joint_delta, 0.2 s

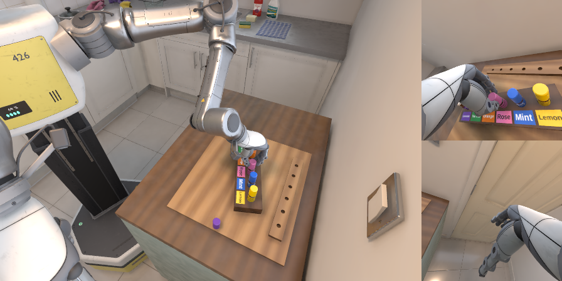R joints 81 37 -47 92 -126 97 -120, 660 -26 327, 0 0 -100, 100 0 0, 104, tips 9 -10 133, 25 112 135, 7 113 135, -11 113 131. L joints 78 78 -107 118 50 -80 137, 585 469 105, -1 2 -100, -37 -93 -2, 16, tips 16 -35 134, 25 -67 135, 6 -66 135, -11 -47 60. Torso joints 813. Base. Camera 843 67 699, -52 44 -73, 64 77 0

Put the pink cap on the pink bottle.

L500499500499500501500485t500489497i499506498m500506498r500500500 B500500500
